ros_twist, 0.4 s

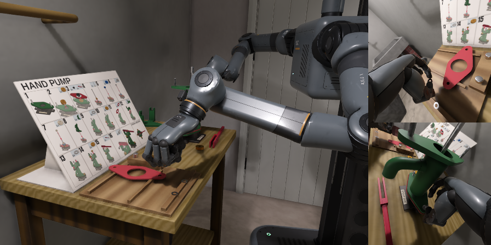R 490 -54 74, -4 11 -99, 84 54 2, 14, tips 17 25 108, 26 67 109, 6 44 75, -13 40 67. L 523 422 52, 6 -3 -100, -68 -73 -2, 2, tips 17 -32 107, 25 -57 109, 6 -45 64, -13 -42 57. Base. Camera 395 1017 326, 13 -96 -26, -99 -14 1

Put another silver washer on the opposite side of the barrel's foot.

right_twist: {linear: {x: 0.000, y: 0.000, z: 0.000}, angular: {x: 0.00, y: 0.00, z: 0.00}}
right_gripper: {position: 0.014}
right_thumb: {thumb_x: 0.000, thumb_y: 0.000, thumb_z: 0.000}
right_index: {index_x: 0.000, index_y: 0.000, index_z: 0.000}
right_middle: {middle_x: 0.000, middle_y: 0.000, middle_z: 0.000}
right_ring: {ring_x: 0.000, ring_y: 0.000, ring_z: 0.000}
left_twist: {linear: {x: 0.023, y: -0.146, z: 0.031}, angular: {x: 0.00, y: -0.13, z: -0.72}}
left_gripper: {position: 0.000}
left_thumb: {thumb_x: 0.000, thumb_y: 0.000, thumb_z: 0.000}
left_index: {index_x: 0.000, index_y: 0.000, index_z: 0.000}
left_middle: {middle_x: 0.000, middle_y: 0.000, middle_z: 0.000}
left_ring: {ring_x: 0.000, ring_y: 0.000, ring_z: 0.000}
cmd_vel: {linear: {x: 0.000, y: 0.000}, angular: {z: 0.000}}
